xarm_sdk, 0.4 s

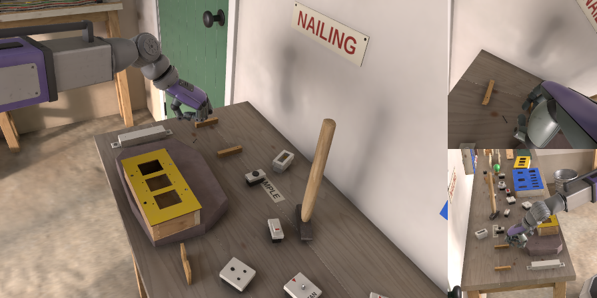R 693 186 68, 0 1 -100, 90 -43 -1, 0, tips 17 35 104, 18 61 104, 7 36 87, -8 32 78, -18 32 71. Base. Camera 396 -550 601, 37 70 -62, 89 -44 3
arm.set_servo_cartesian([692.7, 186.5, 67.7, -179.7, -0.3, 64.6])
arm.set_gripper_position(0)
arm.move_thumb(17.4, 35.3, 103.8)
arm.move_index(18.4, 60.9, 104.4)
arm.move_middle(6.7, 36.3, 86.7)
arm.move_ring(-8.4, 31.6, 78.4)
arm.move_little(-18.5, 32.1, 70.5)
base.move(0.0, 0.0, 0.0)

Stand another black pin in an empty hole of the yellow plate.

arm.set_servo_cartesian([693.5, 187.0, 38.2, -175.9, -0.3, 47.1])
arm.move_thumb(17.1, 35.7, 104.3)
arm.move_index(17.9, 60.9, 103.9)
arm.move_middle(6.6, 36.2, 86.4)
arm.move_ring(-8.4, 31.5, 78.2)
arm.move_little(-18.3, 32.2, 70.8)
base.move(0.2, 0.2, 0.0)
